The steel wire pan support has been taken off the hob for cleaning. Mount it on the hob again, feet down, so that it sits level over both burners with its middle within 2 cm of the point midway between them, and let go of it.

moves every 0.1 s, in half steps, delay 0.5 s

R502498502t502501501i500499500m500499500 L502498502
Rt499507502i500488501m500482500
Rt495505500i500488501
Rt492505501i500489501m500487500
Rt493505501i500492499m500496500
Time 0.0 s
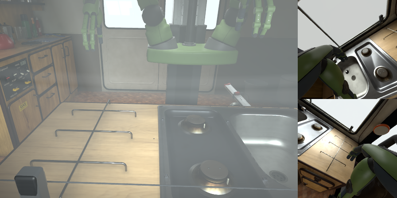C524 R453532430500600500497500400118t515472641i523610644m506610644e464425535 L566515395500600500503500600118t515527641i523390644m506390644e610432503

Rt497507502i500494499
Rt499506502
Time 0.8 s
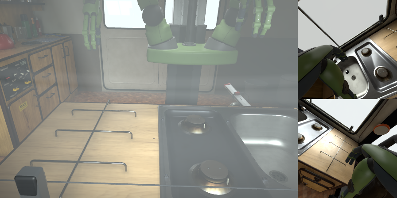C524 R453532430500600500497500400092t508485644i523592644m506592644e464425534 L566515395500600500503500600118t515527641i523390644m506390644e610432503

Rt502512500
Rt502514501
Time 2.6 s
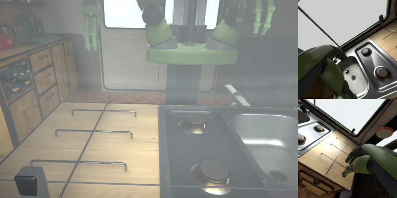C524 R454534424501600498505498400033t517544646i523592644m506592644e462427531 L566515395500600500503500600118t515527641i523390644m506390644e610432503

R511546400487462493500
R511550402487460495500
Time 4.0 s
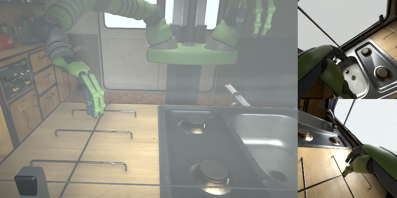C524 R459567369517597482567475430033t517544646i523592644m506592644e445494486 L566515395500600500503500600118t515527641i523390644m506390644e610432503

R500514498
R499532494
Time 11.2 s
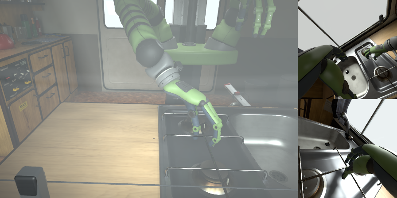C524 R530579361518597487567478429040t516537646i524591645m507593647e477495470 L566515395500600500503500600118t515527641i523390644m506390644e610432503

hold
Rm500501500
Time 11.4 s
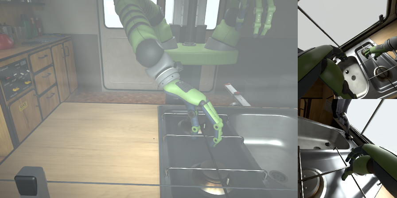C524 R530580361518597487567478429046t515535646i524597645m506596646e477495470 L566515395500600500503500600118t515527641i523390644m506390644e610432503

hold
Ri499500500
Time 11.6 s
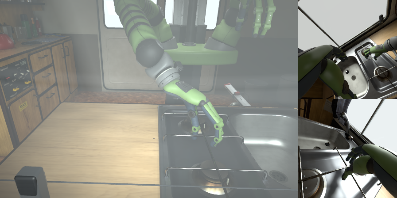C524 R530580361518597487567478429048t515536646i524600644m506599644e477495470 L566515395500600500503500600118t515527641i523390644m506390644e610432503

R500494502t500478501i499477500m500477500
R500472502t500462499i500482500m500483500
R501444506t500462497i500494499m500494499
R499412518t500471496i500511499m499509499
R497396538t500481499i500516500m500516500
R492398564t501488500i500517500m500517500
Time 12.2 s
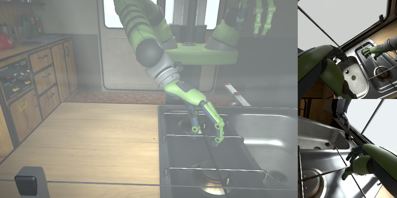C524 R530580362518597487567478429050t515536646i523601644m506601644e477495470 L566515395500600500503500600118t515527641i523390644m506390644e610432503

R488408583t500484497i500516500m500515500
R486424591t500486496i500510500
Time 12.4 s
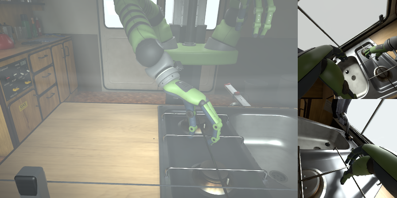C524 R530579362518597487567478429054t515516647i523584644m507586645e477494470 L566515395500600500503500600118t515527641i523390644m506390644e610432503

R489434588
R491446576
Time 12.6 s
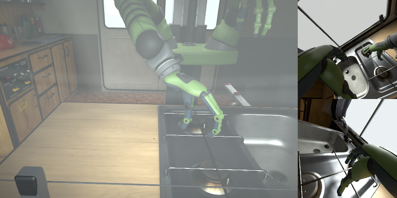C524 R530572362518597486567478429080t515495644i523589644m506590644e476489471 L566515395500600500503500600118t515527641i523390644m506390644e610432503

R494458560
R497474538
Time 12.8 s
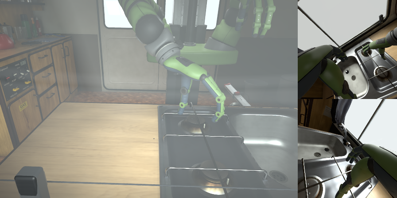C524 R530562367518597486567477429100t515486645i523601644m506601644e473479475 L566515395500600500503500600118t515527641i523390644m506390644e610432503

hold
L502498502
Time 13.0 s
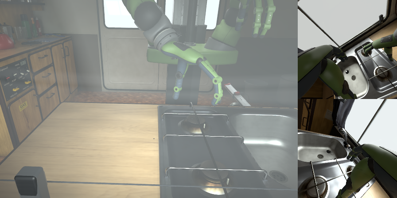C524 R529555375518597486566477429118t515476642i523610644m506609644e468470481 L566515395500600500503500600118t515527641i523390644m506390644e610432503

R502498502
hold
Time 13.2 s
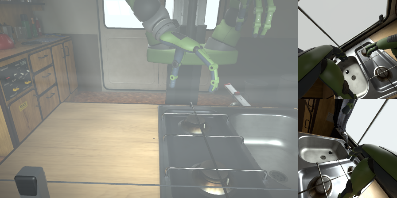C524 R528550382518597486566477429118t515472641i523611644m506610644e465463486 L566515395500600500503500600118t515527641i523390644m506390644e610432503

hold
hold
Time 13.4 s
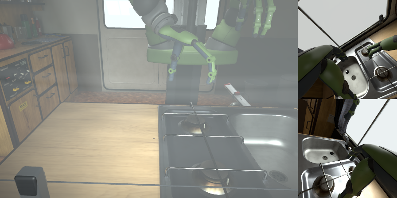C524 R527548386518597486566477429118t515472641i523611644m506610644e464459489 L566515395500600500503500600118t515527641i523390644m506390644e610432503

hold
hold
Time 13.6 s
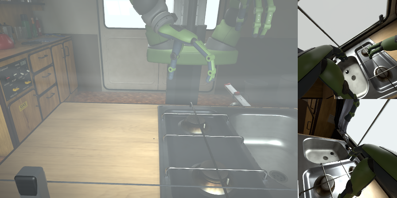C524 R527547386518597486566477429118t515472641i523611644m506610644e464459490 L566515395500600500503500600118t515527641i523390644m506390644e610432503

hold
hold
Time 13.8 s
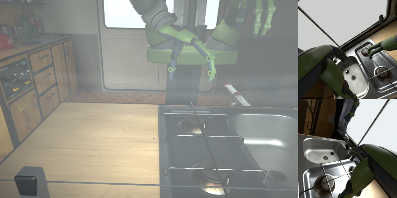C524 R527547387518597486567478429118t515472641i523611644m506610644e464459490 L566515395500600500503500600118t515527641i523390644m506390644e610432503

hold
hold
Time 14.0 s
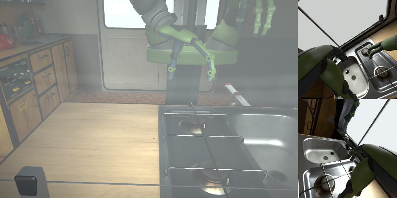C524 R527547387518597487567478429118t515472641i523611644m506610644e464459490 L566515395500600500503500600118t515527641i523390644m506390644e610432503

hold
hold
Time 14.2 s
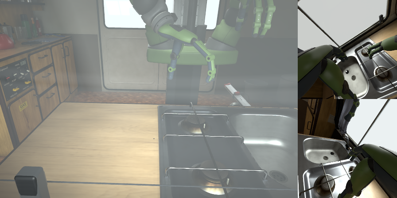C524 R527547387518597487567478429118t515472641i523611644m506610644e464459490 L566515395500600500503500600118t515527641i523390644m506390644e610432503

hold
hold
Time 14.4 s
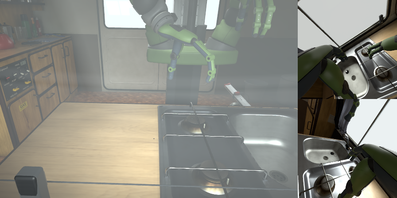C524 R527547387518597487567478429118t515472641i523611644m506610644e464459490 L566515395500600500503500600118t515527641i523390644m506390644e610432503

done
